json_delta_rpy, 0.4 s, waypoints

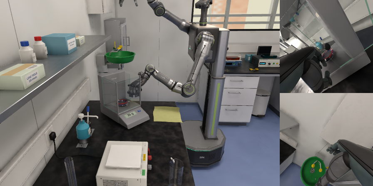R 709 38 767, 0 0 -100, 100 0 0, 114, tips 18 -13 147, 25 124 148, 5 125 149, -15 125 145, -33 123 122. L 635 550 118, 11 24 -97, -69 -68 -24, 7, tips 21 -38 128, 21 -74 130, 8 -52 88, -12 -48 78, -26 -47 71. Camera 501 1993 761, 6 -92 -39, -100 -6 -1

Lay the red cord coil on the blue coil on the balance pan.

{"right": {"position": {"x": 0.0, "y": 0.3, "z": 0.0}, "rotation": {"roll": 0.1, "pitch": -0.1, "yaw": 0.0}}, "left": {"position": {"x": -68.0, "y": -60.3, "z": 3.0}, "rotation": {"roll": -5.8, "pitch": 3.1, "yaw": 7.0}, "grip": 0.07, "thumb": {"thumb_x": 0.5, "thumb_y": 0.1, "thumb_z": -0.1}, "index": {"index_x": 0.0, "index_y": 0.2, "index_z": 0.0}, "middle": {"middle_x": 0.0, "middle_y": -0.2, "middle_z": -0.3}, "ring": {"ring_x": 0.0, "ring_y": 0.7, "ring_z": -0.8}, "little": {"little_x": 0.2, "little_y": -0.1, "little_z": 0.0}}}
